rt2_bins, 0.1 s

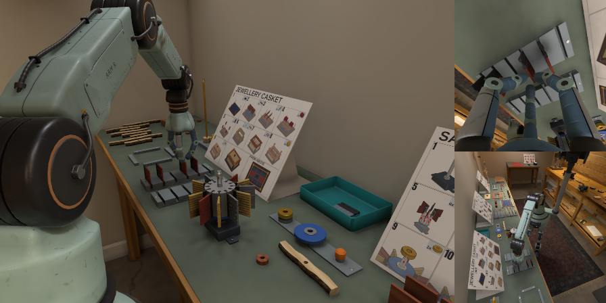R 632 -16 83, 1 0 -100, -44 -90 0, 14, tips 0 -15 147, 13 8 147, -13 8 146. Base. Camera -334 -258 455, 93 9 -34, 9 -100 -3

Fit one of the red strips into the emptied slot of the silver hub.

0 128 128 124 128 128 128 229 128 128 128 128 128 128 128 128 128 128 128 128
